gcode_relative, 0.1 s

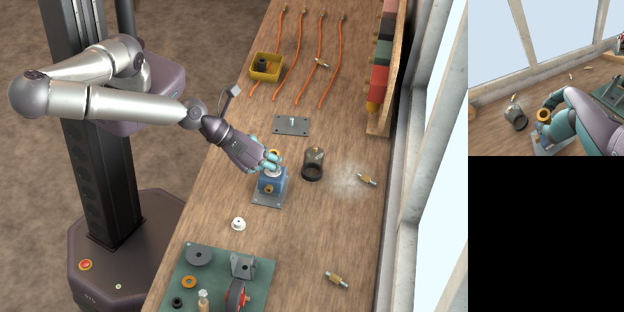R 528 13 121, 26 67 -69, 93 -38 -1, 21, tips 15 29 124, 23 64 125, 6 65 125, -10 43 56, -22 42 51. Base. Camera 1037 -911 1179, -39 58 -71, 82 57 1

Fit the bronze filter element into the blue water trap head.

G91 G1 X-0.1 Y0.0 Z-6.2 A0.0 B0.0 C0.0 S5.4
